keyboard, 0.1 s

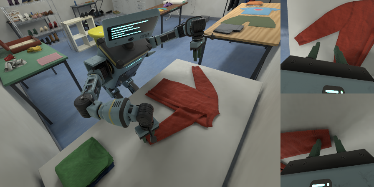R -31 646 347, 0 100 1, -85 0 -53, 42. L 345 470 827, 12 99 -11, -68 0 -74, 47. Base. Camera 669, -8 67 73, 99 12 0

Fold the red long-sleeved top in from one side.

R> f3 L> d5 f1 w1
